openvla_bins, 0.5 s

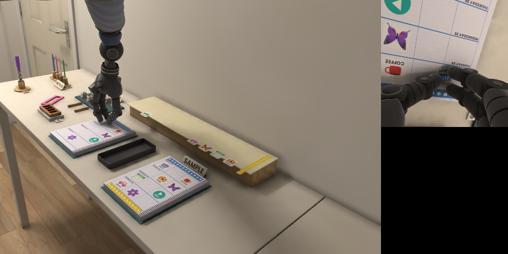R -308 -35 1253, -19 82 53, -77 -46 44, 7, tips 0 -16 177, 15 14 178, -15 14 178. Camera 530, 5 -89 -44

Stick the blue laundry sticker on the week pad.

121 125 132 125 156 143 13 128 128 128 128 128 128 128 128 128
